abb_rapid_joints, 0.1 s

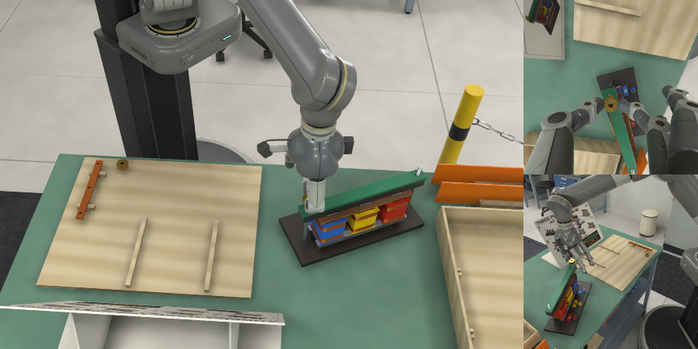R joints 26 40 16 75 -34 78 -168, 685 -175 980, 0 0 -100, -74 68 0, 20, tips 0 -23 175, 30 95 176, 0 20 177, -30 95 176. Torso joints 720. Base. Camera 1080 -723 1795, -46 48 -75, 72 70 1
MoveAbsJ [25.9,39.8,16.4,75.4,-33.6,78.4,-168.2], vmax, fine, tool0;
g_MoveTo 19.9;
Set_thumb [0.0,-22.9,175.2];
Set_index [30.3,94.8,176.1];
Set_middle [0.0,20.3,177.1];
Set_ring [-30.3,95.2,176.0];
Set_torso [720.0];
Set_base [0.0,0.0,0.0];

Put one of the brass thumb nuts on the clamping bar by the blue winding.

MoveAbsJ [25.9,40.2,16.4,75.8,-33.4,77.4,-167.7], vmax, fine, tool0;
g_MoveTo 4.9;
Set_thumb [0.0,0.2,165.6];
Set_index [30.3,94.9,176.0];
Set_middle [0.0,-13.9,160.3];
Set_ring [-30.3,95.1,176.1];
